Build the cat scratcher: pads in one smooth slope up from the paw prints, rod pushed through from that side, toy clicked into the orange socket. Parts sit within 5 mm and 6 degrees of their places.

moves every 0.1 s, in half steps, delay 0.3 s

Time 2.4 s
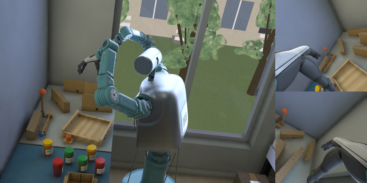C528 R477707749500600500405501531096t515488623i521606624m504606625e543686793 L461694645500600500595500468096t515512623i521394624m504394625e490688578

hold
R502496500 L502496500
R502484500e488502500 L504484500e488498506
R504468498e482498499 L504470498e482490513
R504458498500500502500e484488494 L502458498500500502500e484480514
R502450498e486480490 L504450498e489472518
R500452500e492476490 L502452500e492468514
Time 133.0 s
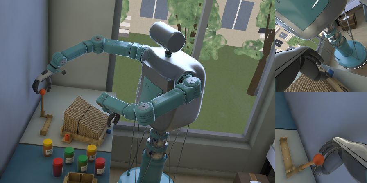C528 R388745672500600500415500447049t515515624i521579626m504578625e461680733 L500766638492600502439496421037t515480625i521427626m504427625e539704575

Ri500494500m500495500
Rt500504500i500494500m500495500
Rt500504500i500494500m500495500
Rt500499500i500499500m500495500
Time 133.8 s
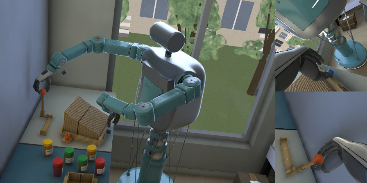C528 R388745672500600500415500447033t515520624i521568626m504567626e461680733 L500766638492600502439496421037t515480625i521427626m504427625e539704575

hold
hold
R500482500i500493499
R500464500
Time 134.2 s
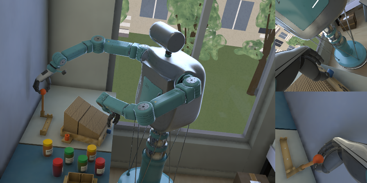C528 R388745672500600500415500447031t515522624i521567625m504568625e461680733 L500766638492600502439496421037t515480625i521427626m504427625e539704575

R500452500
R500446500
R504438496502498500500
R510430488502496500500
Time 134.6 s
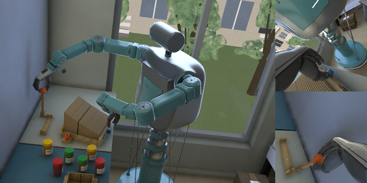C528 R388739672500600500415500447031t515522624i521567626m504568625e461678734 L500766638492600502439496421037t515480625i521427626m504427625e539704575

R523434471500490500500
R537444455500484500500e502468494
R550460439500480500500
R560472426500476500500
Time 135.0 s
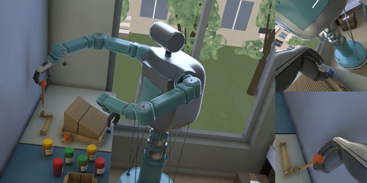C528 R389726670500600500417500445031t515522624i521567626m504568625e461673734 L500766638492600502439496421037t515480625i521427626m504427625e539704575

R566480422500474498500
R566482422500472498500
R566482422500472500500
R566482422500474500500e499486466
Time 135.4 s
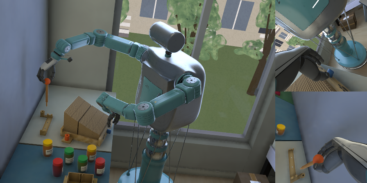C528 R401718657500600500426500432031t515522624i521567626m504568625e461669731 L500766638492600502439496421037t515480625i521427626m504427625e538704575

R564480422500474500500e499484458
R564482422500472498500e501488456
R566486422500472498500e501490450
R564488422498474500500
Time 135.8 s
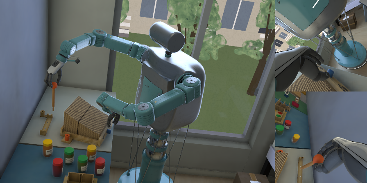C528 R415714640500600500441500419031t515522624i521567626m504568625e461666723 L500766638492600502439496421037t515480625i521427626m504427625e539704575

R560506426498476500500
R554528436500478498500
R539552453500482500500
R525566469500488500500
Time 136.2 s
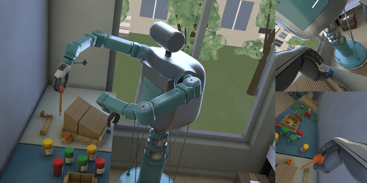C528 R430712621500600500461500408031t515522624i521567626m504568625e461665712 L500766638492600502439496421037t515480625i521427626m504427625e539703576

R514560484
R506542494
R502522498
hold
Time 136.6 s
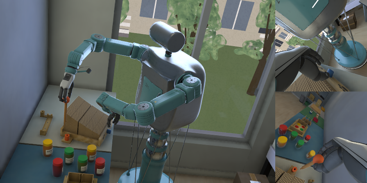C528 R436723614500600501469501405031t515522624i521567626m504568625e461672706 L500766638492600502439496421037t515480625i521427626m504427625e539704576

hold
hold
R500502502e500494502
R502506502e500494502
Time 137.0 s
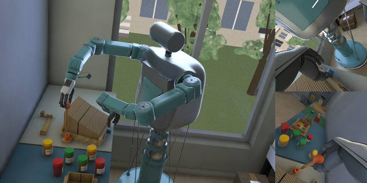C528 R436727613500600500469500405031t515522624i521567626m504568625e461673706 L500766638492600502439496421037t515480625i521427626m504427625e539703575

R504508502
R504508504
R504510504
R504510502
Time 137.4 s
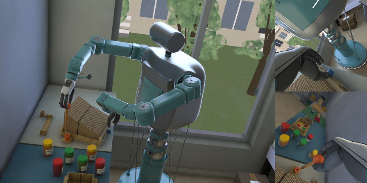C528 R437728614500600500469500405031t515522624i521567626m504568625e461672706 L500766638492600502439496421037t515480625i521427626m504427625e538704575

R504510502
R504510502
R504510502
R504510502
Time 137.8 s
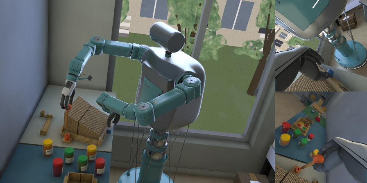C528 R438730614500600500469500405031t515522624i521567626m504568625e460673707 L500766638492600502439496421037t515480625i521427626m504427625e539704575

R502510502
R502510502
R502510500
R500510500
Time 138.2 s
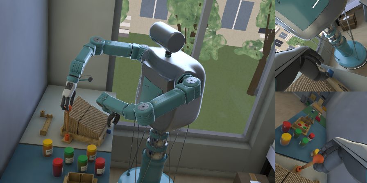C528 R438733615500600500469501405031t515522624i521567626m504568625e460674708 L500766638492600502439496421037t515480625i521427626m504427625e539704575

R500510500
R500512500
R500512500
R500512500
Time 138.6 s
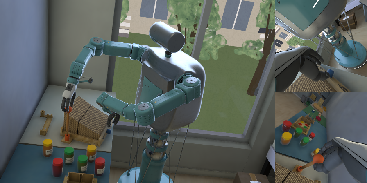C528 R438735615500600500469500405031t515522624i521567626m504568625e460675708 L500766638492600502439496421037t515480625i521427626m504427625e539704575

R500510500
R500510500
R500510500
R500510500
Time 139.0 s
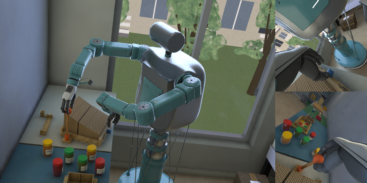C528 R438737615500600500469501405031t515522624i521567626m504568625e460677707 L500766638492600502439496421037t515480625i521427626m504427625e538704575

R500510500
R500512500
R500512500
R500510500
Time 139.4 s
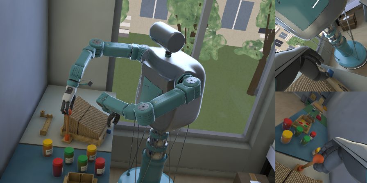C528 R438739615500600500469500405031t515522624i521567626m504568625e460678707 L500766638492600502439496421037t515480625i521427626m504427625e538704575

R500510500
R500510500
R500508500
hold
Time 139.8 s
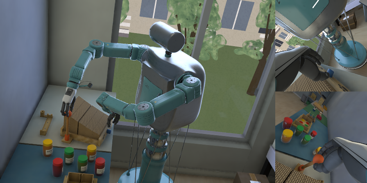C528 R438742615500600500469501405031t515522624i521567626m504568625e460679707 L500766638492600502439496421037t515480625i521427626m504427625e538704575

R500500500
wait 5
R500506500t501511498i500492498m500498500
R500510500t501517496i500488496m500495499
R500514502t501519496i499487496
R500518502t502520496i499486496m500494499
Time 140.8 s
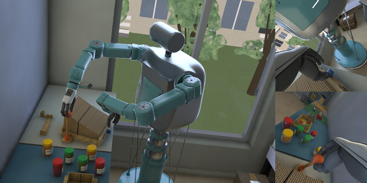C528 R439742615500600500469500405031t515522624i521567626m504568625e460679707 L500766638492600502439496421037t515480625i521427626m504427625e538704575

R500518502
Rt502520495
hold
hold
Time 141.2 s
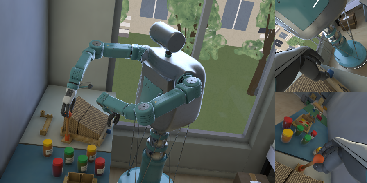C528 R439742615500600500469500405030t515522624i522566625m504567625e460680707 L500766638492600502439496421037t515480625i521427626m504427625e539704575

R500512502
R500506502t502518496i499488497m500496499
R500502502
R500498502
Rt502517496i499489496
R500498500t502514497i499490497m500497498
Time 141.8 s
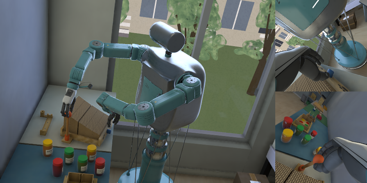C528 R439742615500600500469500405029t515522624i522566626m504567625e460680707 L500766638492600502439496421037t515480625i521427626m504427625e538704575

Rt502511498i499492498m500497499
hold
Rt501509498i500493498m500498499
Rt500503499i500497499m500499499
Rt500499500i500500499m500501500
Rt500499500i500501500
Rt500498500i500502500m500502500
Rt500498500i500503500m500503500
Rt500495500i500507500m500507500
Rt500490500i500513500m500512500
Rt500492500
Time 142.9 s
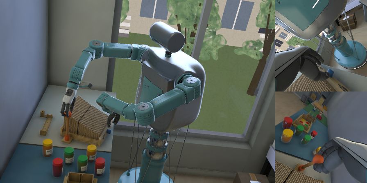C528 R439742615500600500469500405034t515520624i522568625m503569625e460679707 L500766638492600502439496421037t515480625i521427626m504427625e538704575

Rt501496500
Rm501502500
hold
Ri499500500
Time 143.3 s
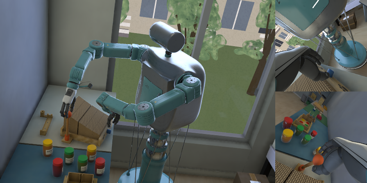C528 R439742615500600500469500405054t515512624i522581625m503581625e460679707 L500766638492600502439496421037t515480625i521427626m504427625e538704575

hold
R500498500t500498500i500502500m500502500
R500482500t500497500i500503500m500503500
R500462500
R506446504t500493500i500506500m500507500
R518436507
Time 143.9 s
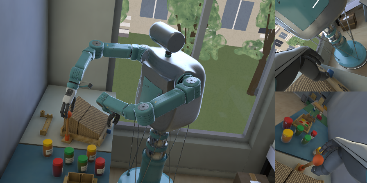C528 R439739615500600500469501405058t515510624i521583625m504583625e460679707 L500766638492600502439496421037t515480625i521427626m504427625e538704575

R538436517e501456528
R557442526i500502500e501458536
R563450528e503460538
R559454526
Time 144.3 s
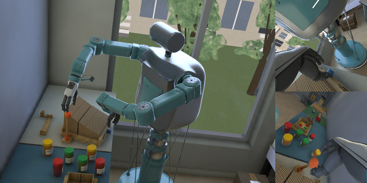C528 R443728617500600500469500405069t515505624i521588625m504589625e460672711 L500766638492600502439496421037t515480625i521427626m504427625e539704575

R547466521
R530478513
R514490506
hold
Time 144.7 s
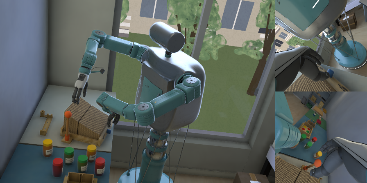C528 R456718622500600500469500405071t515504624i521589625m504589625e461665718 L500766638492600502439496421037t515480625i521427626m504427625e538704575

R502500500
hold
L502498498t500501500i500498500m500498500
L512492492t500507500i500493500m500493500
L522486483t500511500i500489500m500489500
L535476473
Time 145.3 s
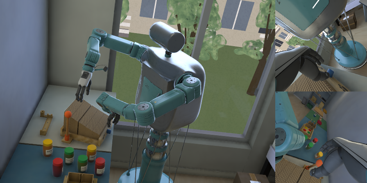C528 R457717623500600500469500405071t515504624i521589625m504589625e461664719 L500766638492600502439496421037t515480625i521427626m504427625e539704575

L543470467
L547468465m500498500
L545472467
L533478475e527482469
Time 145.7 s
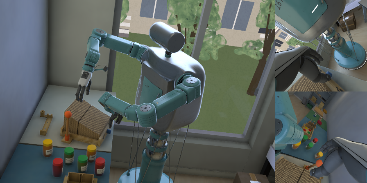C528 R457717623500600500469500405071t515504624i521589625m504589625e461664719 L507762633491600502439496421058t515490625i521417626m504417625e544701567

L522484483
L510492492
hold
L500500500
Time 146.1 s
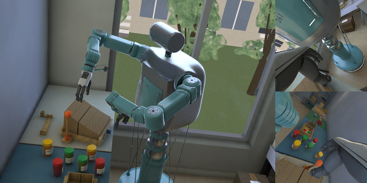C528 R457717623500600500469500405071t515504624i521589625m504589625e461664719 L514757627491600502439496421059t515490625i521416626m504416625e550698560

hold
hold
hold
hold
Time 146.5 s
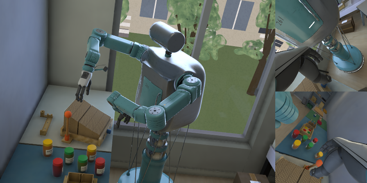C528 R457717623500600501469501405071t515504624i521589625m504589625e461664719 L515756627492600502439496421059t515490625i521416626m504416625e550698560

hold
hold
hold
hold
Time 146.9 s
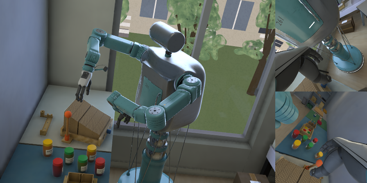C528 R457717623500600501469501405071t515504624i521589625m504589625e461664719 L515756627492600502439496421059t515490625i521416626m504416625e550698560

hold
hold
hold
hold
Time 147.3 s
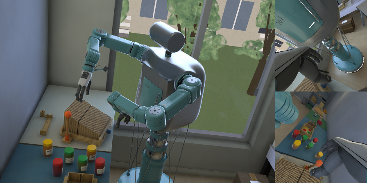C528 R457717623500600501469501405071t515504624i521589625m504589625e461664719 L515756627492600502439496421059t515490625i521416626m504416625e550698560

done
